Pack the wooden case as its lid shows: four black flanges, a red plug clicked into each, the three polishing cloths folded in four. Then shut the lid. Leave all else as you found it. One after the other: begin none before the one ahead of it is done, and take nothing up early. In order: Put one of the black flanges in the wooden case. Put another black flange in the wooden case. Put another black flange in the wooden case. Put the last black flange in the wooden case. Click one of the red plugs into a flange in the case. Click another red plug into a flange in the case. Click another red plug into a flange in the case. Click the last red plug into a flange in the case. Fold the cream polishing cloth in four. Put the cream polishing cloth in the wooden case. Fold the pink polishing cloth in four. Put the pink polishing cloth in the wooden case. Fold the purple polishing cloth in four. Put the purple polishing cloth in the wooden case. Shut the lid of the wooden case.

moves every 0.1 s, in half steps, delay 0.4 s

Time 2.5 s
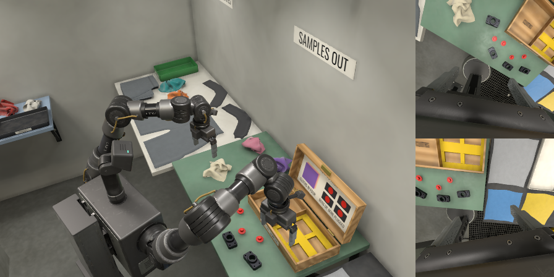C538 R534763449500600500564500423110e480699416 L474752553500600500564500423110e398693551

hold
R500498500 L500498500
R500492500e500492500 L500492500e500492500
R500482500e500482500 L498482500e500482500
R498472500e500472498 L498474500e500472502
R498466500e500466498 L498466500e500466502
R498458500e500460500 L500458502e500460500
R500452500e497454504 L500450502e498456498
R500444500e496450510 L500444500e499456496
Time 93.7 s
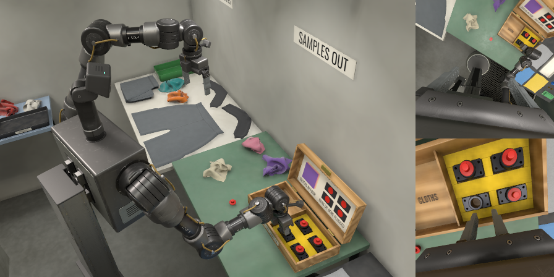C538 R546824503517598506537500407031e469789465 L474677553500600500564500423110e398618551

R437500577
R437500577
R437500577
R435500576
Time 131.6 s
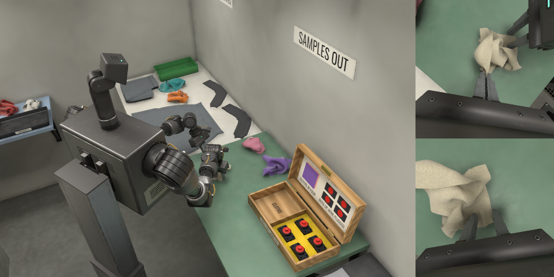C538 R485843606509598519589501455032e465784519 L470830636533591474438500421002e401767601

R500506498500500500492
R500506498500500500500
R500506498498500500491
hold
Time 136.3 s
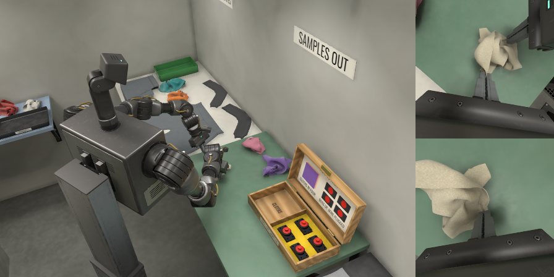C538 R485843606510598519590500456002e470783519 L470830636533591474438500421002e398740626

Re534480514
Re536478516
Re537474520
Re539472523
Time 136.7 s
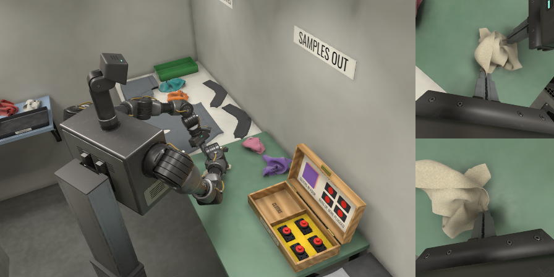C538 R485843606510598519590500456002e477780520 L470830636533591474438500421002e398740626

Re537468522
Re536466524
Re534464526
Re532462526
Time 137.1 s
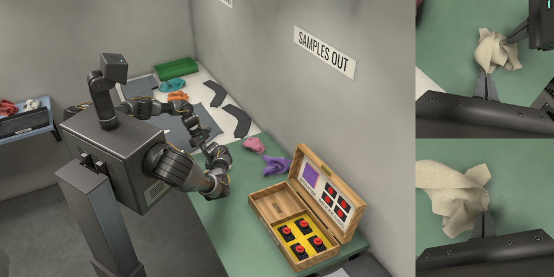C538 R485843606510598519590500456002e484776524 L470830636533591474438500421002e398740626

Re530460527
Re528460527
Re524460526
Re520458526 L500500502
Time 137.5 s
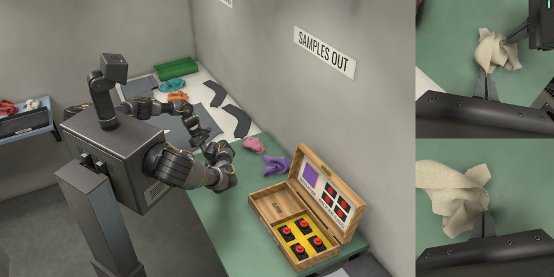C538 R485843606510598519590500456002e491769528 L470830636533591474438500421002e398740626

Re518458527
R502504498e514464523 L500500500
R505500497500496500500e512480510 L500496500
R507494497500492498500 L500492500502500500500
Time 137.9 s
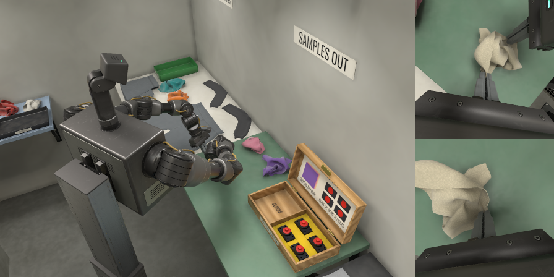C538 R485843606509598519590500456002e496760534 L470830636533591474438500421002e398740626

R509482497501486496500 L498484498504500499500
R513470496503480494500 L497478495507500497500
R515460494505474493500 L494470497507498497500
R517454495505470493500 L494466497509498497500
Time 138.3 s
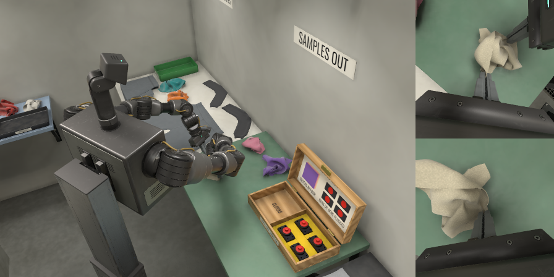C538 R485843605509598520591500458002e499755536 L470829636533591475439500421002e397739627

R519452495506468491500 L494462497511500498500
R521450495506468491500 L494464497511500498500e470482521
R519450495506466491500 L496462497509498497500
R519450497506466491500 L495462495509498497500
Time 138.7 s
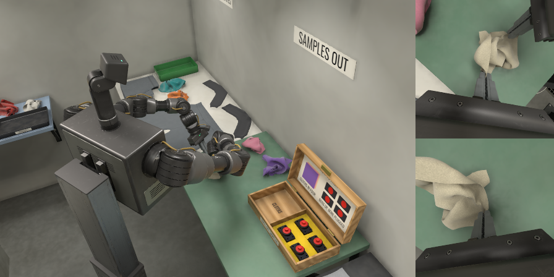C538 R488835605510596524597497474002e507752533 L469823636535591480439506421002e390738632

R517452495505466493500 L495462495511498498500
R517450495505466493500 L495462495511500496500
R515448494506466491500 L494462497511500496500
R515448494508468487500 L495460495513498496500
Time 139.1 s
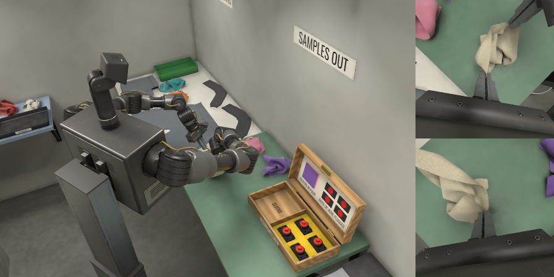C538 R492825604510595531600490497002e515747529 L468816635537592487440512421002e384735636

R513448494509474483500e528464488 L497458495517498493500
R513448496510476477500 L497458495520498489500
R511446496508476475500 L497456495520498489500
R511446496508476475500 L495456495520496489500
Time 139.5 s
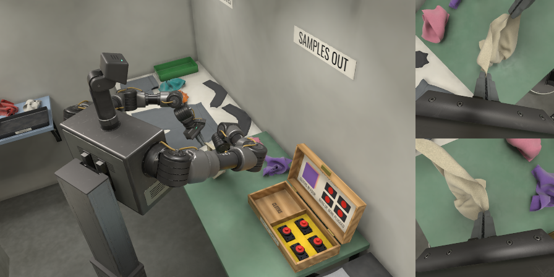C538 R496815603508592537596483520002e522741525 L467807634539592495442520421002e379732639

R511444496508478475500 L497454495522496489500
R511446494508478475500 L497454493522498489500
R509446495510476475500 L497454493522498489500
R509446495510476475500 L497456493522498489500
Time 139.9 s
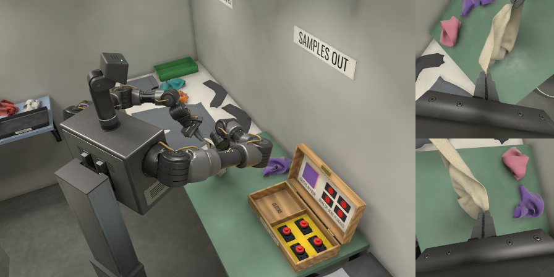C538 R498803602516588546587466535002e527733523 L466798633546588509445536424002e375730641

R509444495510476475500 L497454493522498489500e503478505
R509444495508476477500 L495454493522496489500
R507446497508478477500 L495454493522496489500
R507452497508480479500e514470490 L497458493520498491500
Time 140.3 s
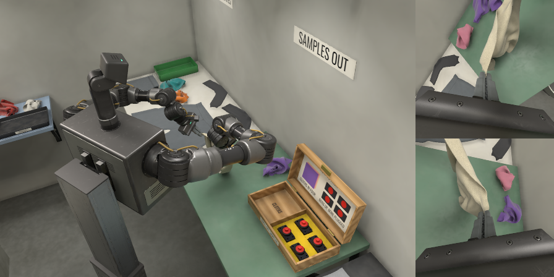C538 R500792601523581555573449545002e530728522 L465789632552582523450551430002e372728642

R505460497507482481500e512472490 L499466496515498492500
R504470499506486487500e508482487 L498474498511498494500
R502480498504492490500 L498482498509498495500
R502488498503496494500
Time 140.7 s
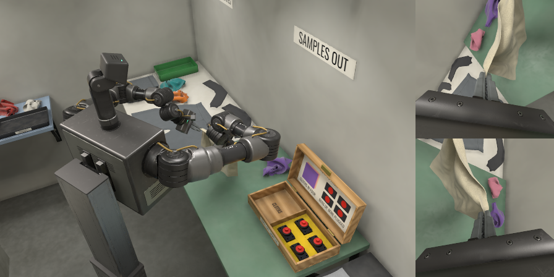C538 R502781600526573563556435552002e534722519 L464780631557574536455565438002e374723643

L500498500
hold
hold
hold
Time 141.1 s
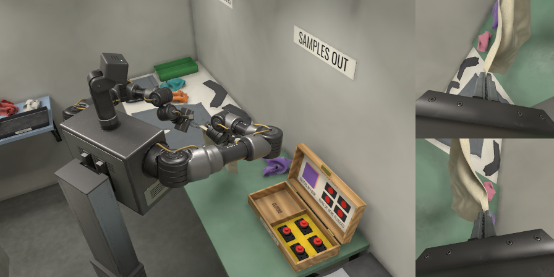C538 R502776599527569567547430553002e535719518 L464776630559569541458570442002e376722643

hold
hold
hold
hold
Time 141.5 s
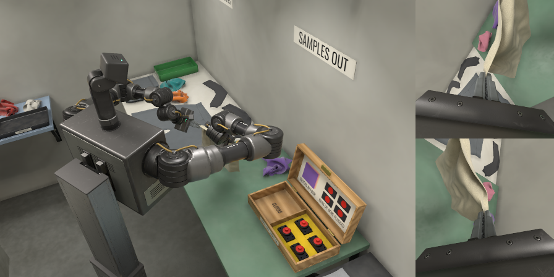C538 R502776599527569567547430553002e535719517 L464776630559569541458570442002e376722643

hold
hold
hold
hold
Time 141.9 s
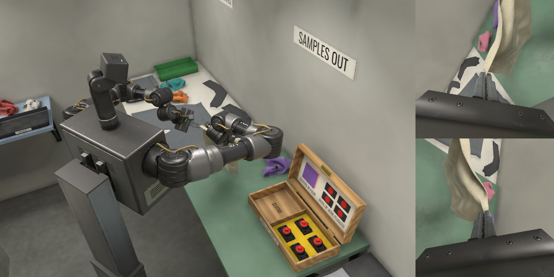C538 R502776599527569567547430553002e535719517 L464776630559569541458570442002e376722643

hold
hold
hold
hold
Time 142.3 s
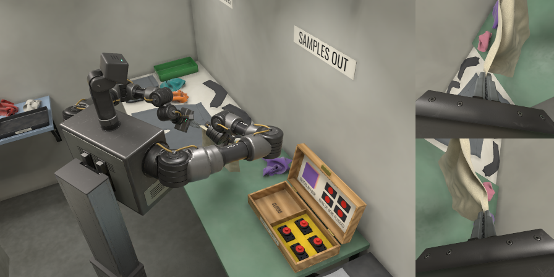C538 R502776599527569567547430553002e535719517 L464776630559569541458570442002e376722643

hold
hold
hold
hold
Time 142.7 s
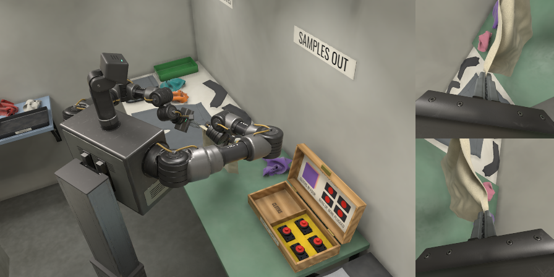C538 R502776599527569567547430553002e535719517 L464776630559569541458570442002e376722643

hold
hold
hold
hold
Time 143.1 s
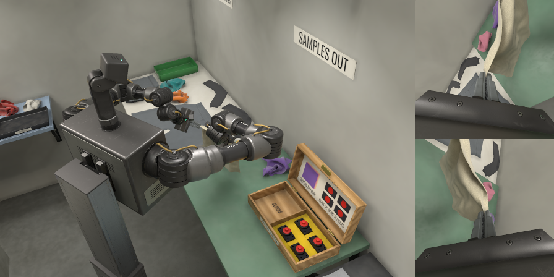C538 R502776599527569567547430553002e535719517 L464776630559569541458570442002e376722643

hold
hold
hold
hold
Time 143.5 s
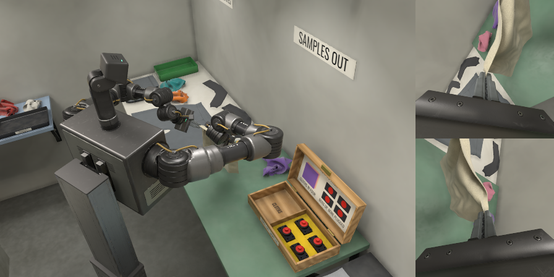C538 R502776599527569567547430553002e535719517 L464776630559569541458570442002e376722643

hold
hold
hold
hold
hold
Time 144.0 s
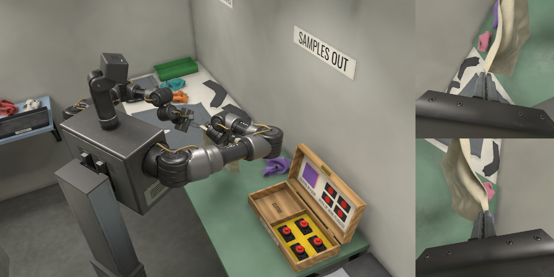C538 R502776599527569567547430553002e535719517 L464776630559569541458570442002e376722643

hold
hold
hold
hold
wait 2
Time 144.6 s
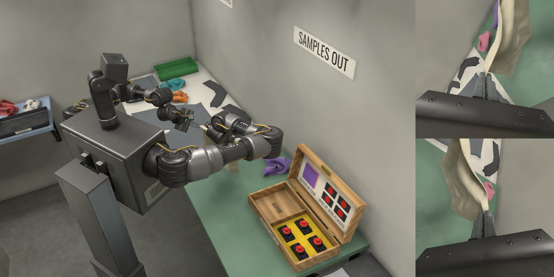C538 R502776599527569567547430553002e535719517 L464776630559569541458570442002e376722643

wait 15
R502500502 L500500500
R503500505 L502500502
R505502507 L505502507502500500500
R509504510 L506506511
R512506512 L510508516
R516506515500498500500 L513510518
R519506519 L514510523
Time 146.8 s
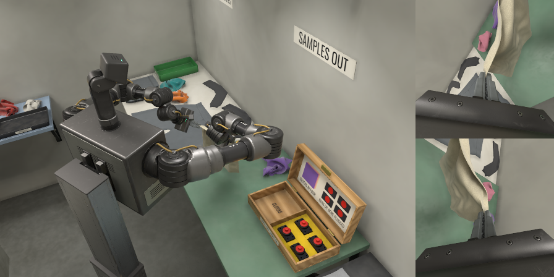C538 R503777600527569567547430553002e535719517 L464776631559569541458570442002e376722643

R523508522 L516512527
R522508524 L515512529
R522508524 L515514529
R522508524 L516514527
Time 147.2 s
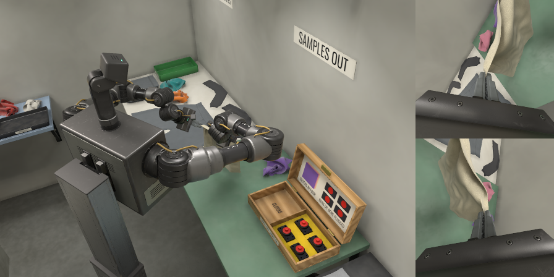C538 R506778603526569567547430554002e536721516 L467778634559570541458570442002e374724643

R521510522 L516516523
R516512515 L512516516
R507516505498500500500 L503518507
R497520491496500501500 L492522497498500502500
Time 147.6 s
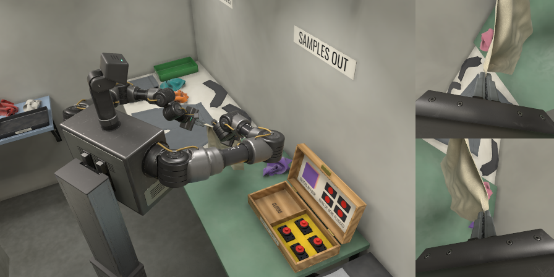C538 R510780608526569567547430554002e536722515 L470781640559570541458570442002e373726642

R488524484495500503500 L486526486495500503500
R482526477495500505500 L482526477495500505500
R478528472493500505500 L478528472495500505500e496508499
R477528468493500505500 L477528470493500505500e494508499
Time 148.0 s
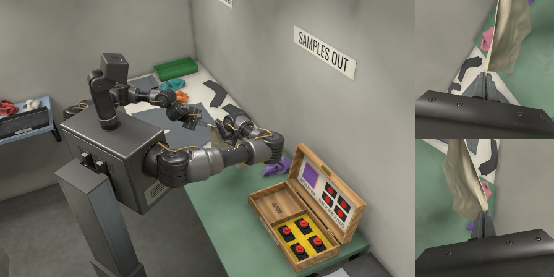C538 R513783610526570567547431555002e536724515 L472784643559570541458570442002e372728642

R477530468493500505500 L475530469493500505500e492512499
R477528470493500505500 L475530469493500505500e494514497
R477530470493500503500 L476530472495500505500
R477530470493500503500e498512498 L476528472495500505500
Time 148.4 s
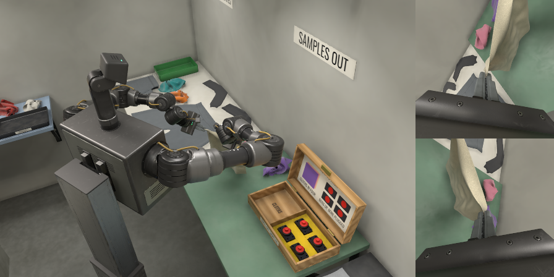C538 R509788605524574564549435557002e535727514 L468790638557573539456566439002e372730641

R477530470493500505500e498510498 L477530470493500505500
R477528470493500505500e501512496 L477530470493500505500
R477528470493500505500e499514496 L474530471495500505500
R477528470495500505500e497516493 L474530471495500505500
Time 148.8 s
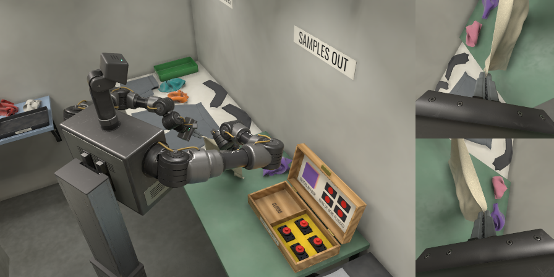C538 R504794599522577560551439560002e535730513 L463796632554577535454562437002e371734640

R477528470495500503500e497516493 L476528472495500503500
R477530470493500503500 L477528470493500503500
R477530470493498505500 L477528470493500505500
R477528470495500505500 L476528472495500505500
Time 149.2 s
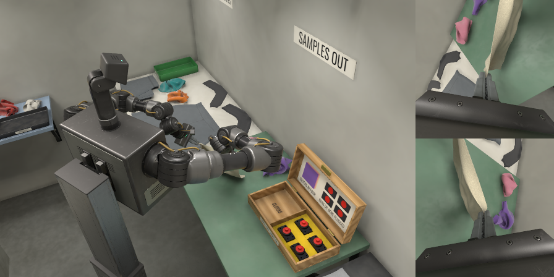C538 R499801592518580557554444563002e534733512 L457803625551580532451557434002e370737639

R479528470495500503500 L477530470495500505500
R479528470493500503500 L477530470495500503500
R477528470493500503500 L476528472495500503500
R478526472495500503500 L478524474495500503500
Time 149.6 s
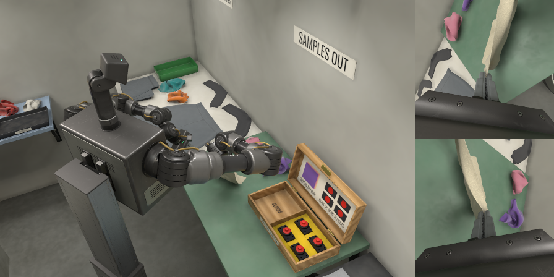C538 R495806587516583554555447565002e533736510 L453808620549582528450553432002e368741638

R482522477495500503500 L481520479495500503500
R487516484 L487516482495500503500
R490514486497500504500 L490514486
R493510491 L491510490498500502500
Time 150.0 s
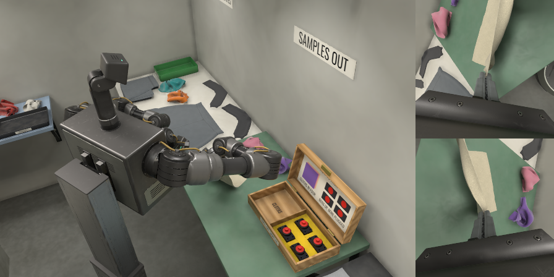C538 R490812581514585551556451567002e532740509 L449814614547585526449550430002e366745636

R497504493 L495506495
L496502497
R498500498
hold
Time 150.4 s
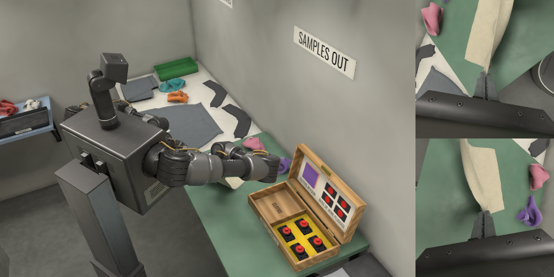C538 R488816577512586549557454567002e532743508 L446818610545586524448547429002e366747635

hold
hold
R502500500498500500500 L502500502
R506502503 L504500503500500502500
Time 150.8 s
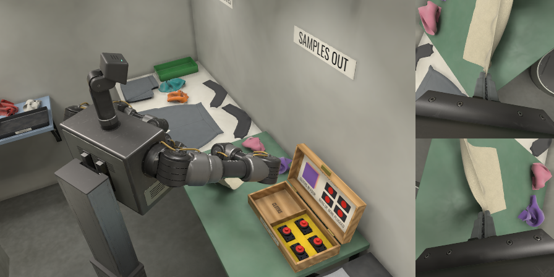C538 R487816577512586549558454567002e531743508 L445818610545586523448547429002e365747635

R509502508498500502500 L509500508498500502500
R513504508495500503500 L514502511495500503500
R518504511495500503500e505486505 L520502515493500505500e517486505
R522506514493500505500 L523502518493500505500e522484504
R525508518493500507500 L527504523493500505500
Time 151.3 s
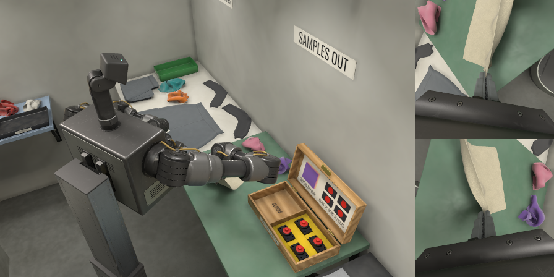C538 R488816577512587548558455568002e532743508 L446818611544587523448546428002e366747635

R527510521491500507500 L529508523493502507500
R529514521491502507500 L530510525491502507500
R527518523491502507500 L528514525491502507500
R525522522493502507500 L526518527493502507500
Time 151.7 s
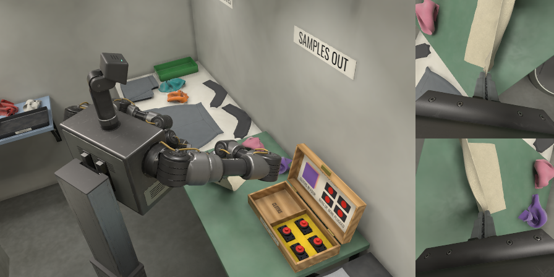C538 R493818581508590543559461570002e532740509 L452819615541589518446540426002e370744636

R525524522493502507500 L526522527493502507500
R525526520492502509500 L526522527493502507500
R523526522490504509500 L524524524493502507500
R521526522491504507500 L522524524493502507500
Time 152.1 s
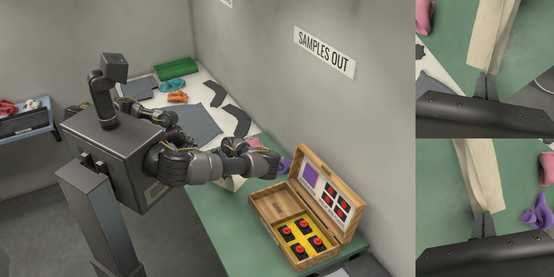C538 R498821585505592538562467572002e532739511 L457822620537592513443534425002e375743635

R519528519493502507500 L520524524493502507500
R517528517493500505500 L519524521495502505500
R518528515493500503500 L517526519495500505500
R516528515495500503500 L515528517495500505500
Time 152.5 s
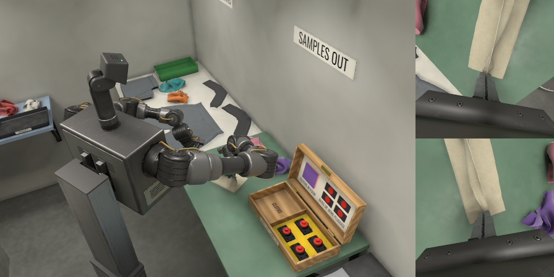C538 R502827590500595533565475572002e529740515 L462827625532594507440526424002e382743633

R514528514495502505500 L513528516495500505500
R512528514495502505500 L514528514495500503500
R512528512493500503500 L512528514495500503500
R510526512 L510526514495500503500
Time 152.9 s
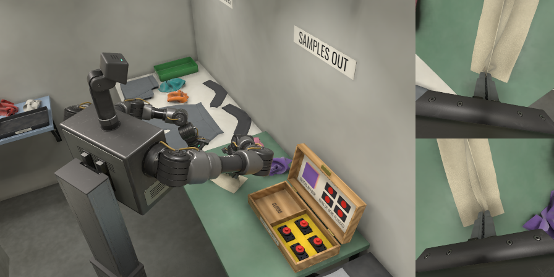C538 R506833593497596529566481573002e526742519 L466833629529596503439521424002e388744630

R511522510496500501500 L510522512495500503500
R507518507497500504500 L507516509
R507512505 L505512505498500502500
R504508503498500502500 L503508505
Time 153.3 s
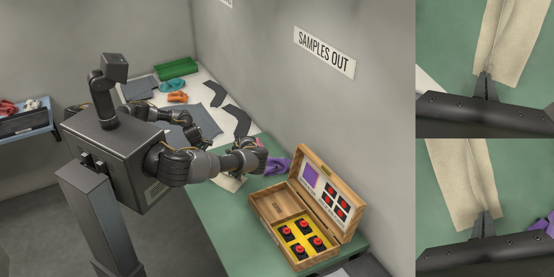C538 R508839596494597525566485573002e521744524 L469839632526596499438516423002e395745625

R504504503 L502506502
hold
R500500500
hold
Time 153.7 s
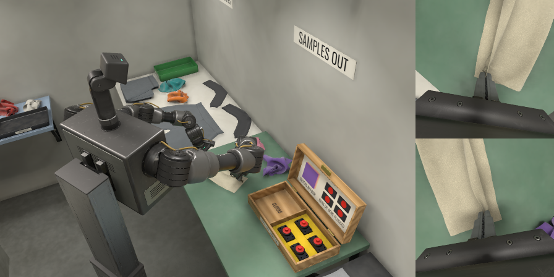C538 R510842597492597524567488573002e518745527 L470841633525597498438514423002e400746622

hold
hold
L498500500500500502500
hold
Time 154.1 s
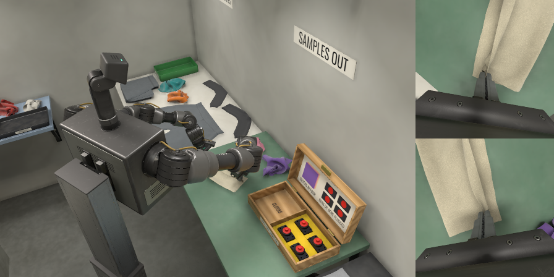C538 R510842598492597523567488574002e517745528 L470842634525597498438514423002e400746622

R502502500 L497500495
L495500493
R500502500 L491502490500498500500
R500502500 L491502490
R502502500 L491502490
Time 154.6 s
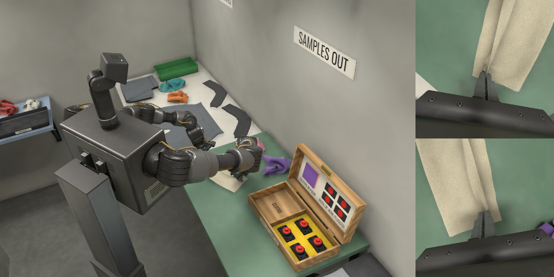C538 R510842598492597523567488574002e517745528 L470842633524597498438514423002e400746622

L493502493
R502500500 L495502495
L496500497
hold
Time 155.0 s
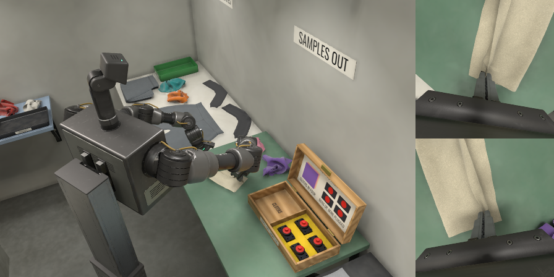C538 R510843598492597523567488574002e517745528 L468842631525597498439514422002e397747623

hold
hold
R500500500500500500510 L500500500500500500510
R500500500500500500507 L500500500500500500507
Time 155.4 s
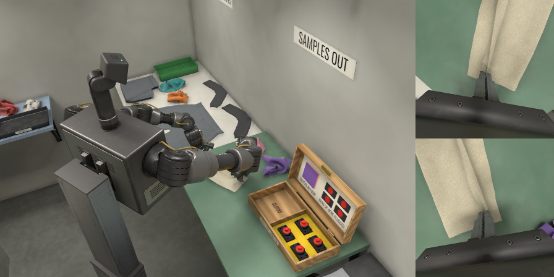C538 R510843598492597523567488574002e517745528 L468843631525597498439514422002e396747623

hold
hold
hold
hold
R500500500500500500509 L500498500500500500509
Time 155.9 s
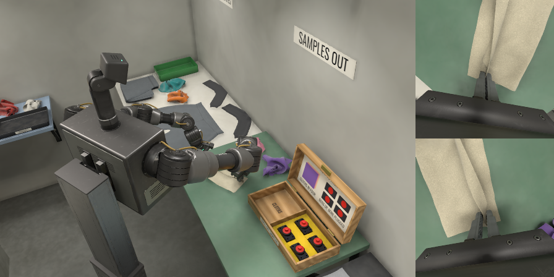C538 R510843598492597523567488574008e517745528 L468843631525597498439514422008e396747623

hold
hold
hold
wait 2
R500500498500500500509 L500500498500500500509
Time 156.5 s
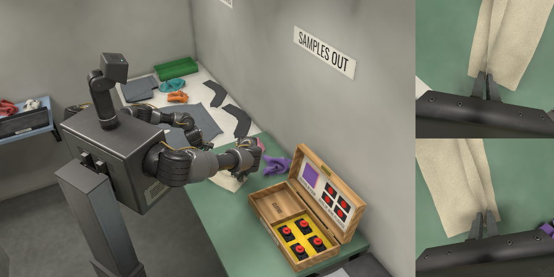C538 R510843598492597523567488574017e517745528 L468842631524597498439514422016e396747623

hold
R500502500
L500500500
R500502500500500498508 L500500500500500500508
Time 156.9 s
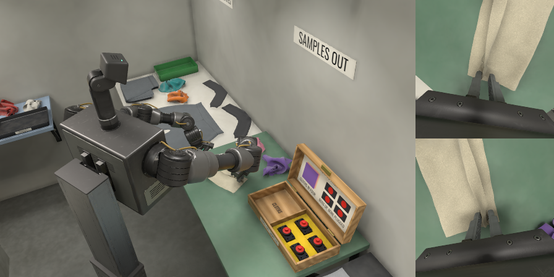C538 R510843598492597523567488574026e517745528 L468842631524597498439514422026e396747623

hold
hold
hold
hold
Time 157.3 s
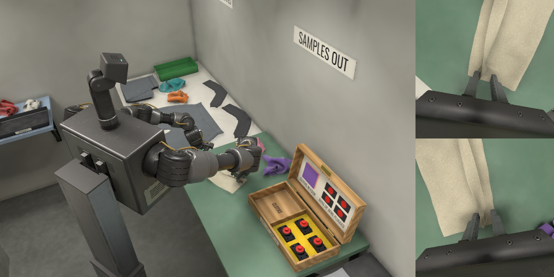C538 R510842598492597523567488574034e517745528 L468842631525597498439514422034e396747623

hold
R498498500 L500496500
R498494498 L500492500
R500486500 L500484502
R500476500502502502500 L498476502
R500464498 L494464501
R501456494 L488456500
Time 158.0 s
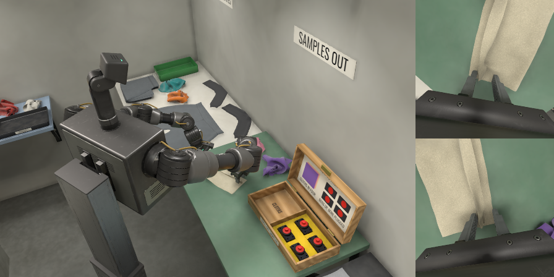C538 R510842598493597523567488574034e517745528 L468842630524597498439514422034e396747624

R501448494e528468488 L483448503e474470532
R503446492 L479446507
R503452492 L479452507
R503460494 L483462503
